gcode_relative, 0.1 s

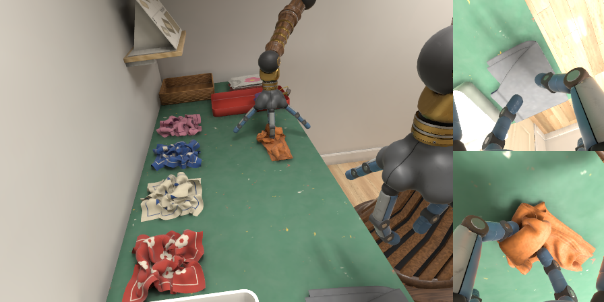R 585 -192 38, 2 14 -99, 13 98 14, 47, tips 0 -34 179, 146 0 158, 0 33 179, -146 0 157. L 502 555 238, 0 0 -100, -97 -24 0, 35, tips 0 27 179, 146 0 157, 0 -27 179, -146 0 158. Base. Camera 788 893 644, -1 -85 -52, -99 7 -10

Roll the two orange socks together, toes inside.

T1 G91 G1 X-0.1 Y-0.1 Z4.2 A0.0 B0.0 C0.0 S47.6
T2 G91 G1 X0.0 Y0.0 Z0.0 A0.0 B0.0 C0.0 S34.9
